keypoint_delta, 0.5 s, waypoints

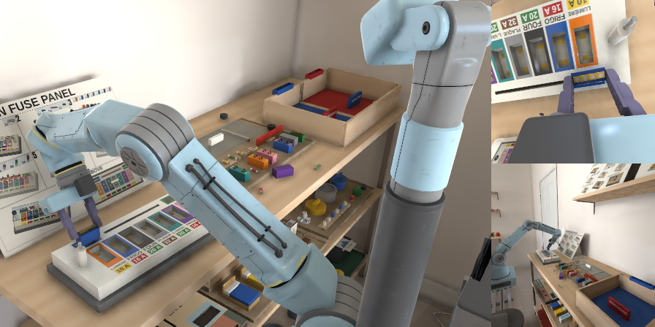R -276 591 832, 43 83 -35, -63 0 -77, 44. Base. Camera 677, 2 47 88, 100 -5 0

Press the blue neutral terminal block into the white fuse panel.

R497505503493500493505500508 B500500500
